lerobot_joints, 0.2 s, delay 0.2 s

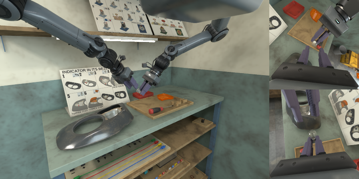R joints 48 56 -88 112 -30 -13 -146, 389 -113 988, 20 58 -79, 98 -7 20, 14. L joints 74 32 -113 110 -20 -12 -98, 381 -46 1038, 9 -68 -73, -94 -30 16, 34. Torso joints 620. Base. Camera -224 364 1217, 79 -55 -26, -58 -82 -2
{"right_j1.pos": 48.4, "right_j2.pos": 56.1, "right_j3.pos": -88.2, "right_j4.pos": 112.4, "right_j5.pos": -29.8, "right_j6.pos": -13.4, "right_j7.pos": -145.8, "right_grip.pos": 15, "left_j1.pos": 74.1, "left_j2.pos": 32.4, "left_j3.pos": -113.5, "left_j4.pos": 110.4, "left_j5.pos": -19.7, "left_j6.pos": -12.0, "left_j7.pos": -97.7, "left_grip.pos": 36, "t1.pos": 620.2, "forward.pos": 0.0, "left.pos": 0.0, "turn_left.pos": 0.0}

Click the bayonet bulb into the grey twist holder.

{"right_j1.pos": 47.7, "right_j2.pos": 55.8, "right_j3.pos": -88.0, "right_j4.pos": 112.6, "right_j5.pos": -28.4, "right_j6.pos": -13.3, "right_j7.pos": -145.9, "right_grip.pos": 10, "left_j1.pos": 74.1, "left_j2.pos": 32.5, "left_j3.pos": -113.5, "left_j4.pos": 110.4, "left_j5.pos": -19.6, "left_j6.pos": -12.1, "left_j7.pos": -97.8, "left_grip.pos": 36, "t1.pos": 620.2, "forward.pos": 0.0, "left.pos": 0.0, "turn_left.pos": 0.0}
